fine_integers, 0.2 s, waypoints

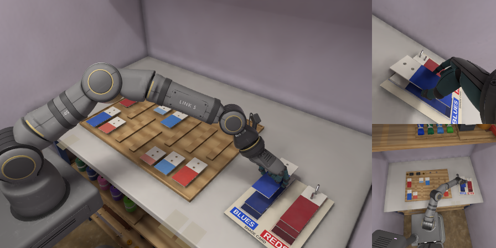R 492 -454 68, 26 -3 -97, -11 -99 1, 32, tips 12 9 105, 13 70 106, 5 37 53. Base. Camera -22 -612 651, 58 53 -62, 65 -76 -4
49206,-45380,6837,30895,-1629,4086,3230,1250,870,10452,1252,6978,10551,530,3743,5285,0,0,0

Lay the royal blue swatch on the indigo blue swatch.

49203,-45397,6018,30855,-1778,4194,1813,1306,2436,10266,1379,5408,10362,532,3750,5284,4,72,0
